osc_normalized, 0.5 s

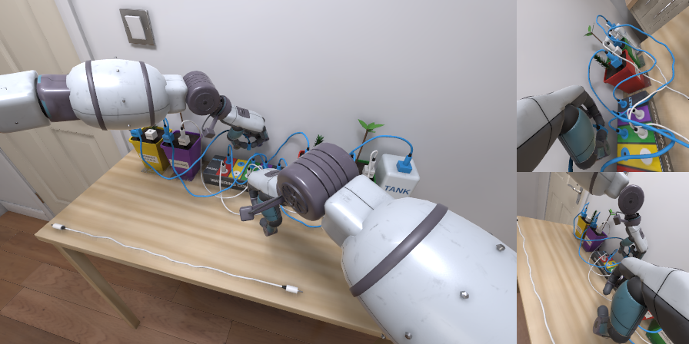R 702 -216 145, 3 5 -100, 83 55 5, 13, tips 24 34 133, 26 82 135, 9 54 93. L 983 -104 134, 31 8 -95, -48 87 -9, 0, tips 24 -43 133, 27 -70 136, 9 -56 79. Base. Camera 357 -289 578, 74 18 -65, 25 -97 2

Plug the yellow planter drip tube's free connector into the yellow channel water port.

[-0.041, -0.077, 0.057, -0.085, -0.298, 0.049, 0.78, 0.000, 0.000, 0.000, 0.000, 0.000, 0.000, 0.000, 0.000, 0.000, 0.018, 0.164, -0.271, -0.038, 0.140, 0.059, 1.00, -0.008, 0.071, 0.047, -0.012, -0.066, 0.051, 0.000, 0.005, -0.008, 0.000, 0.000, 0.000]
